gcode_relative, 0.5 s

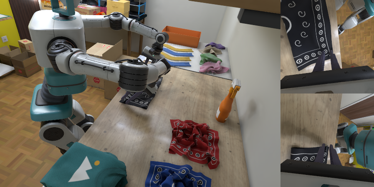R 312 -219 893, -59 21 -78, -63 50 60, 20. L 496 16 893, -28 16 -95, -74 59 32, 20. Base. Camera 96 -926 1466, 31 75 -58, 94 -33 9

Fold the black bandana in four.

T1 G91 G1 X31.5 Y-1.5 Z56.2 A-8.3 B-11.0 C0.8 S19.5
T2 G91 G1 X4.9 Y1.7 Z53.9 A-7.3 B-6.5 C0.3 S20.4
